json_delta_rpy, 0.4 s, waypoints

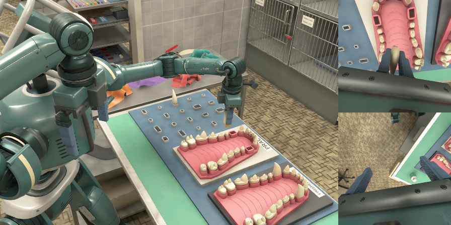R 299 -186 478, 0 0 -100, 0 100 0, 110. L 485 385 168, -1 -1 -100, 40 -92 0, 18. Base. Camera 654 -656 910, -29 77 -57, 94 35 -1

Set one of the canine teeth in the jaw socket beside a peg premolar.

{"right": {"position": {"x": 0.3, "y": -0.2, "z": -0.2}, "rotation": {"roll": 0.1, "pitch": 0.1, "yaw": 0.0}}, "left": {"position": {"x": 85.3, "y": 3.1, "z": -56.9}, "rotation": {"roll": 0.9, "pitch": -0.5, "yaw": 23.7}, "grip": 0.00}, "base": {"forward": -0.1, "left": -0.1, "turn_left": 0.0}}
